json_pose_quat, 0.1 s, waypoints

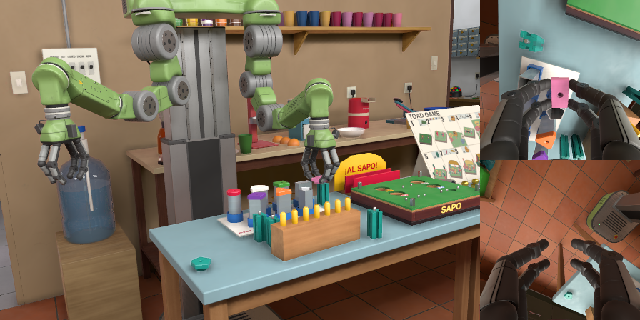R 310 -525 1001, 0 0 -100, -58 82 0, 34, tips 19 -25 146, 18 25 146, -18 25 146, -18 -25 146. L 434 182 916, 2 0 -100, 97 23 2, 23, tips 18 19 146, 18 -20 146, -18 -19 146, -18 19 146. Base. Camera 1460 -588 1236, -88 43 -20, 45 89 -5
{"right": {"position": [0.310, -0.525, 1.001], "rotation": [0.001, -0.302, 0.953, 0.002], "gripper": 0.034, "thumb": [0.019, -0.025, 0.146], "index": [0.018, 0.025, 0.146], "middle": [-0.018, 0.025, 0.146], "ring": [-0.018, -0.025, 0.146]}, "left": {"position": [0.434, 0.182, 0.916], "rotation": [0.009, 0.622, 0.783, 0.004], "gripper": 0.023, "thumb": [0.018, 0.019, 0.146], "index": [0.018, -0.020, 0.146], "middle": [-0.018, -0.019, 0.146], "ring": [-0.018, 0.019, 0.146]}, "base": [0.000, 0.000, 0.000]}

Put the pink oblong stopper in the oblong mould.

{"right": {"rotation": [-0.001, -0.302, 0.953, 0.002]}, "left": {"position": [0.395, 0.169, 0.925], "rotation": [0.002, 0.681, 0.732, 0.003], "gripper": 0.009, "thumb": [0.018, 0.008, 0.143], "index": [0.018, -0.004, 0.141], "middle": [-0.018, -0.004, 0.141], "ring": [-0.018, 0.004, 0.141]}, "base": [-0.001, 0.000, 0.000]}
